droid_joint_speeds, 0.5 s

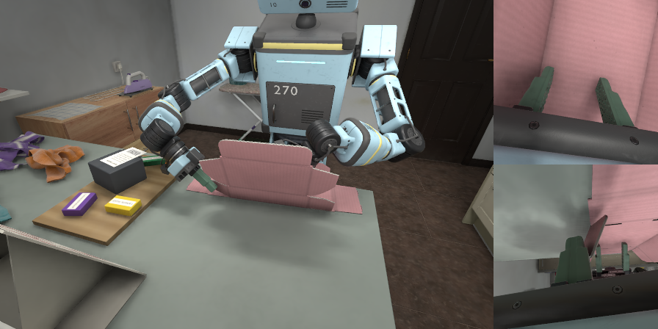R joints 82 39 -64 73 111 -68 101, 581 -167 896, 2 74 -67, -99 -8 -12, 0. L joints 70 21 -54 94 65 -81 -29, 499 13 868, 5 -49 -87, -100 -8 0, 55. Torso joints 444. Base. Camera 1114 113 1305, -83 -27 -49, -31 95 -1

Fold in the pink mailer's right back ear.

[0.01, 0.02, -0.15, 0.57, -0.48, 0.32, 0.57, 1.00, 0.00, 0.00, 0.00, 0.00, 0.00, 0.00, 0.00, 0.50, 0.000, 0.000, 0.000, 0.000]
